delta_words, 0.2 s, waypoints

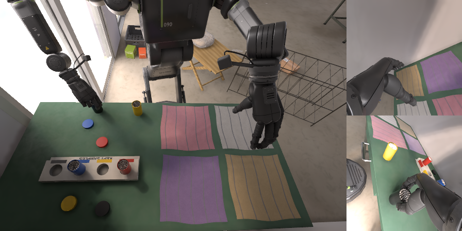R -339 648 483, 0 100 0, 76 0 -65, 38, tips 15 16 125, 24 69 126, 6 69 125, -10 40 62, -21 40 56. L 228 393 229, 0 100 0, -26 0 97, 96, tips 15 12 123, 21 -106 124, 4 -106 125, -13 -107 122, -28 -104 102. Base. Camera 1529, 5 83 55, 100 -6 0

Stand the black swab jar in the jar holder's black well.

R right 0 close 15t500512498i499494499m500493498r500500497l500500498 L right 0
